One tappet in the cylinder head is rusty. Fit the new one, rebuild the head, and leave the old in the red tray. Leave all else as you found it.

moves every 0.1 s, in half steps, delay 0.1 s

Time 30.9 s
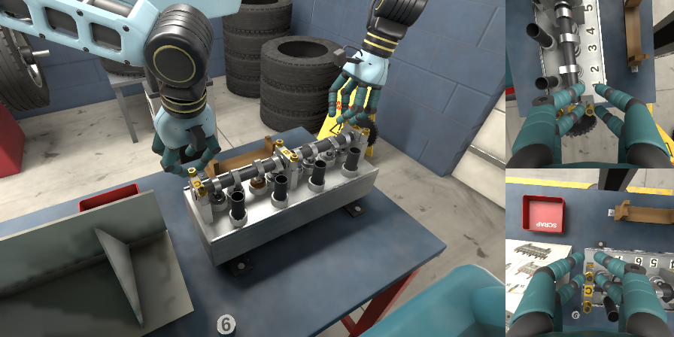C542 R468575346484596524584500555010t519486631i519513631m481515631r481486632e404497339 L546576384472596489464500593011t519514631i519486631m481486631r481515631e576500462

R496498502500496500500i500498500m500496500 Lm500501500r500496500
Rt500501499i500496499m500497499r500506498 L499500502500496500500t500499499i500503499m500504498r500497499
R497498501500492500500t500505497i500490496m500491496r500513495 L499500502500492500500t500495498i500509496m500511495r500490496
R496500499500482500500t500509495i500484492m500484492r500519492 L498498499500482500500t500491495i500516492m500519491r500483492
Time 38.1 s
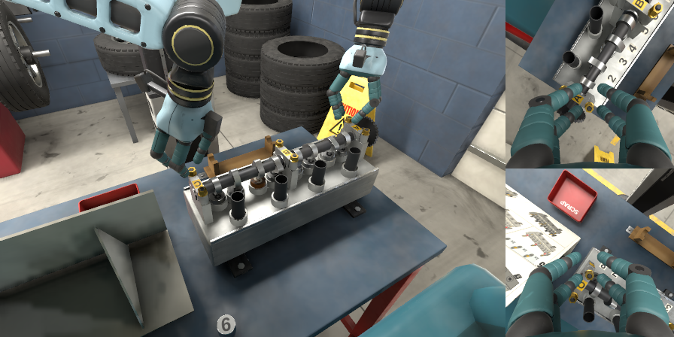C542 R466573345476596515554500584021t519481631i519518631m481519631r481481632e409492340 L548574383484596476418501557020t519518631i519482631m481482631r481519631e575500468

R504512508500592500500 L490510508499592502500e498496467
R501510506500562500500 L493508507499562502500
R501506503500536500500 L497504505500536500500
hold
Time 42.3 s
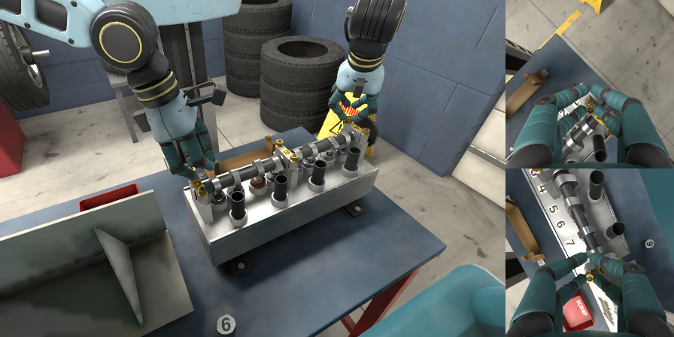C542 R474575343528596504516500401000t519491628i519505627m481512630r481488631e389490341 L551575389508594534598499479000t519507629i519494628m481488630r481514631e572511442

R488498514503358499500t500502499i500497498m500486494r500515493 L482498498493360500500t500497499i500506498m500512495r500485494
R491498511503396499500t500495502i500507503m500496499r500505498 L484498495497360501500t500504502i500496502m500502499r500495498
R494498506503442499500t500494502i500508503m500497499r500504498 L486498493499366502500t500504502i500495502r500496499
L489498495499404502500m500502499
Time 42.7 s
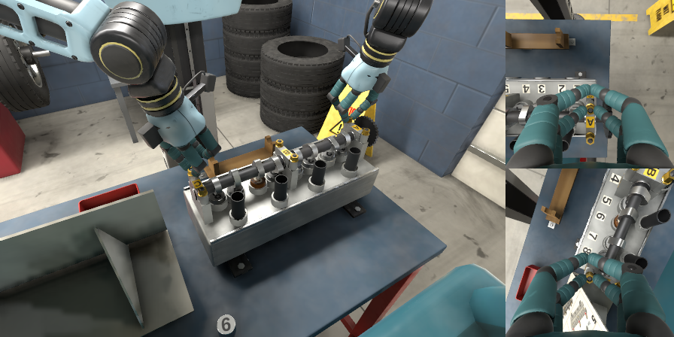C542 R472575346517596523581500441000t519491628i519505627m481512630r481487631e391495340 L548576389484596524583500555000t519507629i519494628m481489630r481513631e573512449

Rt500503499i500495498m500489495r500514495 L492498497499446502500t500499499i500501499m500506498r500491497
Rt500511495i500484492m500480490r500522489 Lt500492496i500511494m500515493r500482492
Rt500513494i500482490m500478488r500524487 Lt500487494i500518490m500522489r500476488
Rt500509496i500487493m500478489r500524488 Lt500490495i500516492
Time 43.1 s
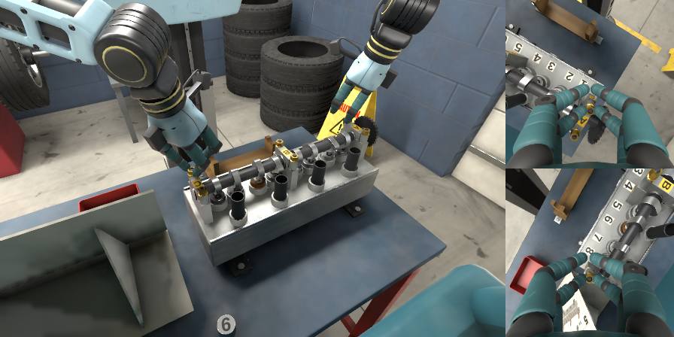C542 R472575346514596525586500450000t519491628i519505627m481512630r481488631e392495340 L547576388475596515553500585000t519508629i519494628m481489630r481513631e574512454

Rt500502499i500497498m500487494r500515493 Lt500497499i500506498m500512495r500485494
Rt500495502i500507503m500497499r500505498 Lt500504501i500496502m500502499r500495498
Rt500494502i500508503r500504498 Lt500505501i500495502m500501499r500496498
Rt500493502i500510503m500501500r500501499 Lt500507502i500491502m500498500r500499499
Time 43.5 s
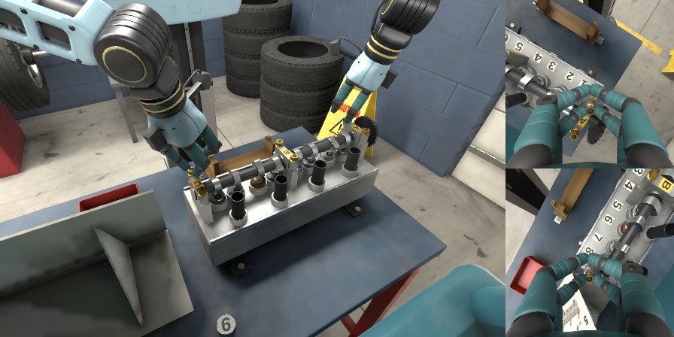C542 R472575346514596525586500450000t519491628i519505627m481512630r481487631e392495340 L547576388475596515553501585000t519507629i519494628m481489630r481513631e574512454

Rt500493502i500510503m500505500r500497500 L496498502500502500500t500509502i500489503m500495501r500503500
R498498503500502500500t500494501i500509502m500506500r500495500 Lt500509502i500490502m500494501r500504500
R499496502t500496501 L498496503500504500500t500506501r500504500
R497494501500506500500i500503501m500503501 L499494502500506500500t500502500
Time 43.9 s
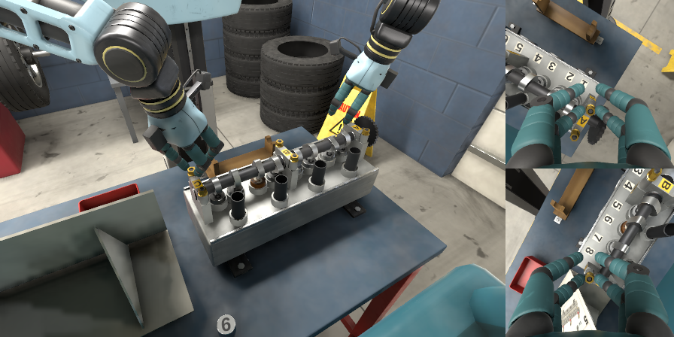C542 R472575346514596525586500449017t519483631i519516630m481516630r481484631e392495340 L546575388475596515553501585017t519517631i519484631m481485631r481516631e574512454

R500492500500516500500 L501492503500516500500i500499500r500501500
R500488500500534500500t500501500e493486503 L501488506501532498500
R502488497500562500500i500499500 L503488507501562498500t500499500i500501500e497494472
R504490493500594500500 L506488509501594498500e495492463
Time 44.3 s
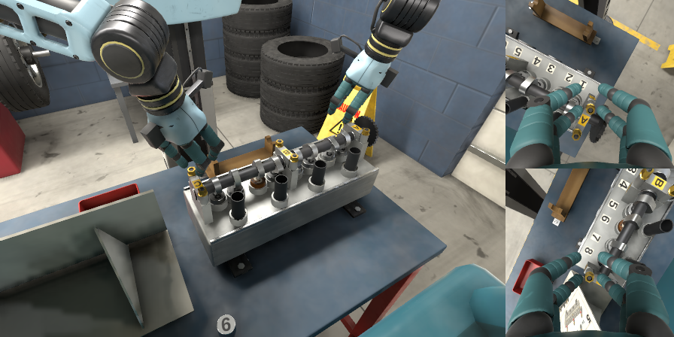C542 R472574346516596524583500445022t519481631i519519631m481519631r481482631e391494340 L547575388476596516558501582022t519519631i519481631m481482631r481519631e574512453

R505492489498620499500 L510490507500620500500e492494457
R505494489498634499500 L512494508504634501500e491496456
R503496488499640497500 L512496503509640501500e490492453
R500498488501640498500 L513498499516642498500
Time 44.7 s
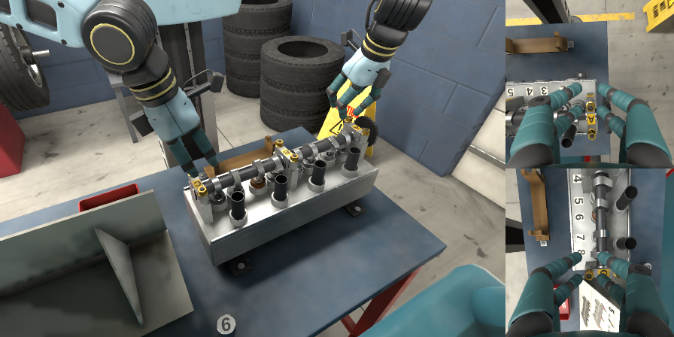C542 R473573344526596510536500407020t519482631i519518631m481519631r481481631e388489341 L549573389490596527594500533020t519518631i519482631m481482631r481519631e573511448

R497498486501642498500 L512496496520642494500
R494498487500642500500 L510496492524642489500e485482447
R492498487498642499500 L507496490523640484500e486472452
R488498490498642499500 L505496489520640480500e490470467
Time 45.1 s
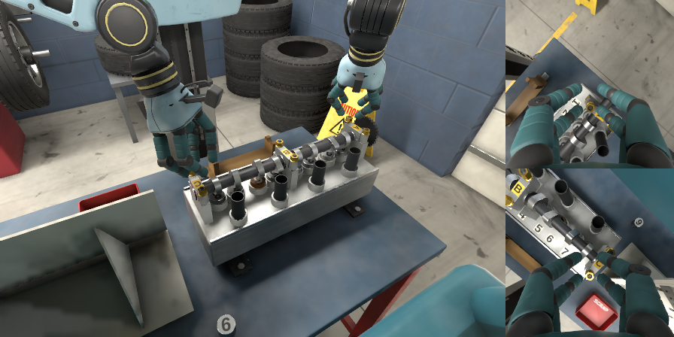C542 R473573341526596489458500409020t519482631i519518631m481519631r481481631e390486342 L551573389517592534589500455020t519518631i519482631m481482631r481519631e571509440

R486498493498642499500 L502496489513640480500e500470493
R483498496498644499500 L501496491507642486500
R484500499497644501500 L500498493503642492500
R484498502497642501500 L497498493501642496500
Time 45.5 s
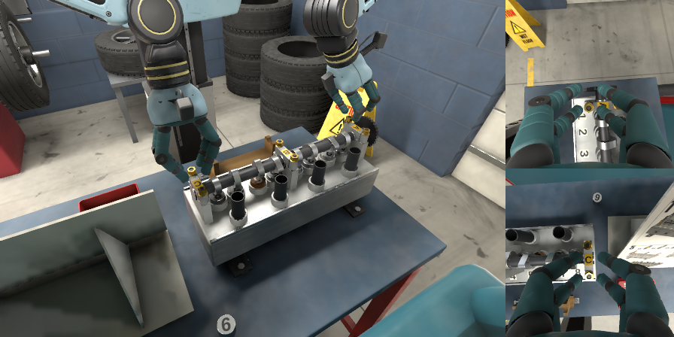C542 R471573338510596473406500466020t519482631i519518631m481519631r481481631e398485341 L553572386548587515530500405020t519518631i519482631m481482631r481519631e571504438

R484500506499642502500 L494498494501640498500
R485498509499642502500 L494498494502640501500
R485500512500642500500 L493498493506640506500
R487500513500642500500e533516500 L491500492512642510500
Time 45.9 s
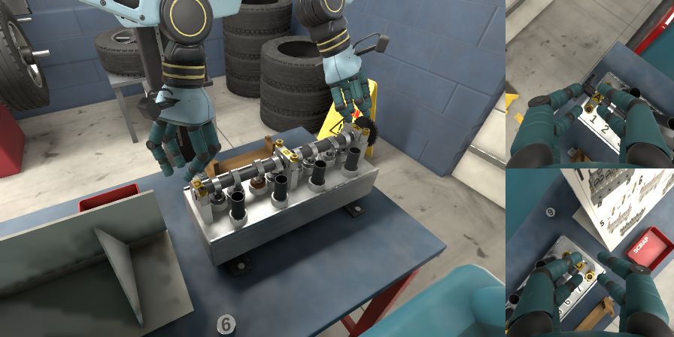C542 R468573339487596474411500545020t519482631i519518631m481519631r481481631e406488340 L553572384545586477453501412020t519518631i519482631m481482631r481519631e575502453

R490500515500640500500 L491500492518642512500
R492500516499640502500 L489500491521642511500
R495500516499640502500 L488498492523640508500
R497498515500642500500 L486498493524640504500
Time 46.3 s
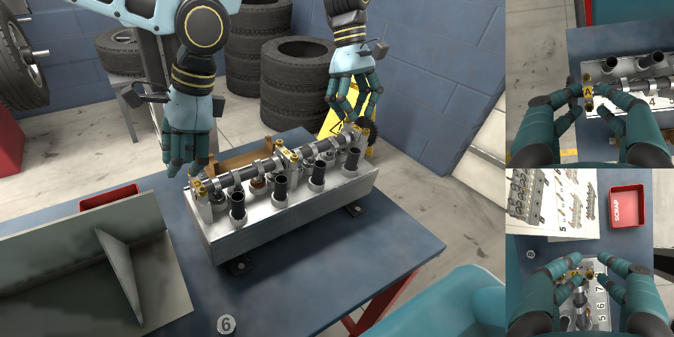C542 R466573341473596491470500595020t519482631i519518631m481519631r481481631e410491340 L551573383513592462404503473020t519518631i519482631m481482631r481519631e575501469

R499500516500642500500 L483498496519640500500
R502504516500642500500 L482502502512642500500
R505508515500632500500e481512497 L483506508504634501500e501494465
R507512512500618500500e475506498 L486510510502620501500
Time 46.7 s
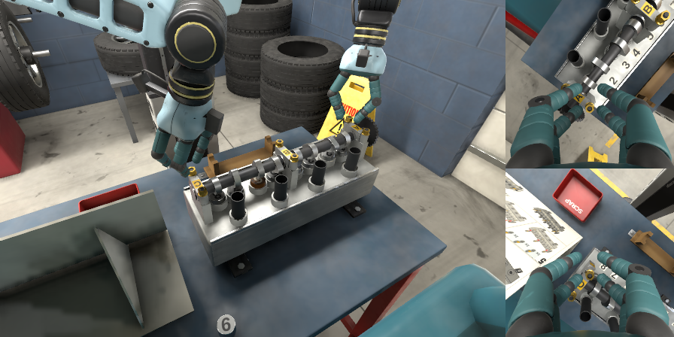C542 R466573344474596513548500588020t519482631i519518631m481519631r481481631e408493340 L548574382486596474413501550020t519518631i519482631m481482631r481519631e575500467

R506512509500592500500 L492510509499592502500
R504508505501562498500 L494508506499562502500
R501506503501534498500 L495504504500534500500
R499502502501516498500 L496502502500516500500
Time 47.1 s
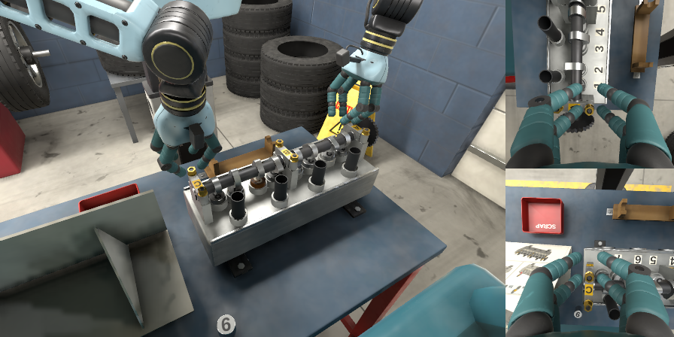C542 R468575346486596525588501548020t519482631i519518631m481519631r481481631e405494339 L546575384474596486454500589020t519518631i519482631m481482631r481519631e576499463

hold
L499498502500502500500
R496498502500500500500 L499498502
hold
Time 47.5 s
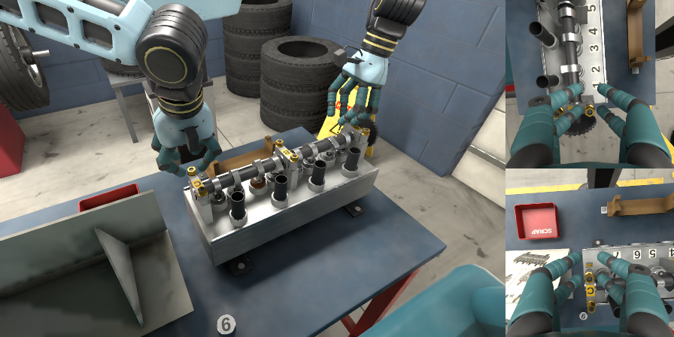C542 R468575346488596527591500542020t519482631i519518631m481519631r481481631e403495339 L546576384473596488461500592020t519518631i519482631m481482631r481519631e576500462

Rt500505500i500495500m500494500r500504500 Lt500495500i500504500m500505500r500495500
R497500501500496500500
R497500501500494500500t500505500i500495500m500494500r500504500 Lt500495500i500504500r500495500
R499500502500494500500t500504500i500495500m500495500r500504500 Lt500495500i500505500m500505500r500495500
Rt500503500m500499499r500504500 L499498502500498500500t500497500r500496500
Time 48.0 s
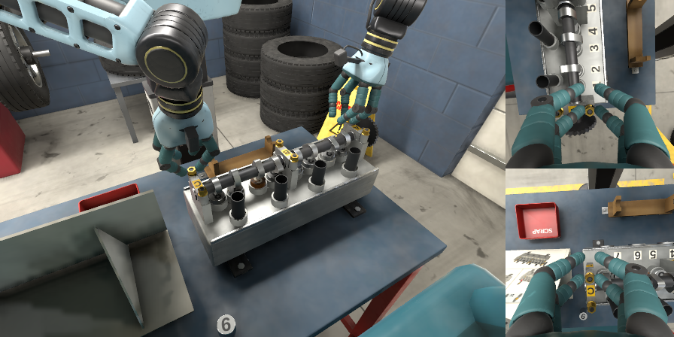C542 R468575346487596526590500543011t519487631i519514631m481514632r481485631e404495339 L546576384473596489461500592012t519513631i519485631m481486631r481514631e576499462

R497500501500498500500t500501500i500499500m500498499r500502500 Lt500497499i500504498m500505498r500495498
R497500501500498500500t500503499i500495498m500492497r500506498 Lt500494496i500511495m500513494r500487494
R497500501500496500500t500507496i500488494m500485494r500512494 L497500501500496500500t500490494i500516491m500519490r500481490
R497498501500492500500t500510495i500484492m500480491r500517492 L497500501500492500500t500491495m500519490r500481490
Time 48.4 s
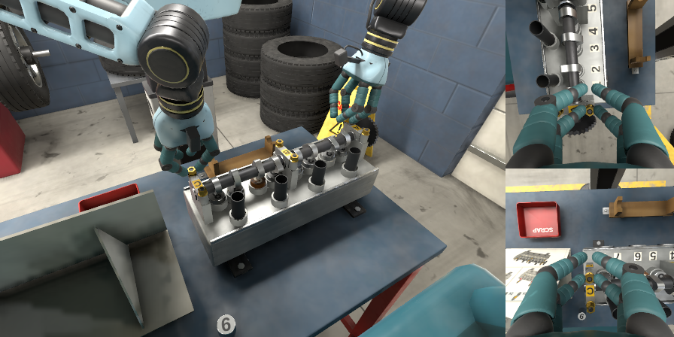C542 R468575346487596526589500545005t519490631i519511631m481513631r481486631e404495339 L546576384473596488460500592001t519509630i519491629m481488631r481513631e576500462

R496498499500482500500 L498498499500482500500t500495498i500509496m500517492r500483492
R494498498500466500500t500501500i500498499m500491496r500507497 L501498498500466500500t500502501i500499501m500507497r500493497
R491498496498432499500t500497501i500503501m500495498r500503499 L503498495500432500500t500505502i500494502m500503499r500497499
R490498493498398499500t500497501i500503501 L506498494498398499500m500503499
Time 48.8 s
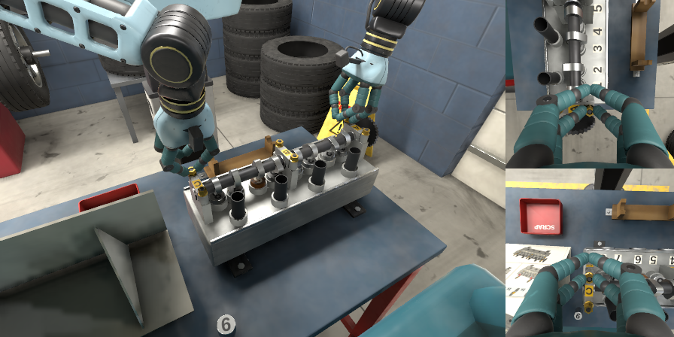C542 R468575346484596525585500553000t519493629i519505628m481511631r481487630e405495339 L546576384474596486452500588000t519507628i519494628m481488630r481512631e576500463

R490498489500374500500 L509498494496374502500t500500499i500499500m500507497r500493497
R492498487500364500500t500504498i500493497m500486494r500512495 L512498496491364503500t500492497i500511495m500516493r500484493
R493498486500360500500t500511495i500484492m500478489r500520490 L513496499483362503500t500488494i500518490m500523488r500477488e499504531
R495498485499358502500t500512494i500482490m500475487r500523488 L512496503477360502500t500490496i500516492r500478489e497502519
